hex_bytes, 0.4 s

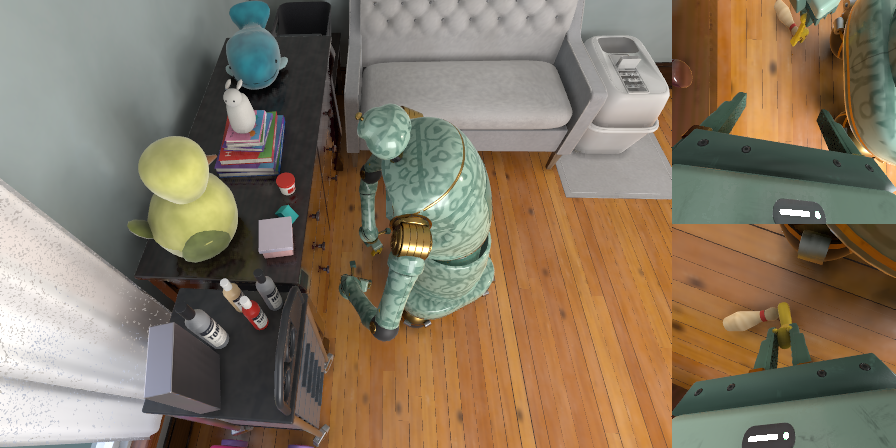R 97 1686 931, 20 96 21, 48 9 -87, 17. L -3 1547 680, 14 83 54, 96 1 -27, 100. Camera 1833, -5 84 53, 100 6 0

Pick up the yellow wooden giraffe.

8337C373E8B37FA835FFF800800800800800800185
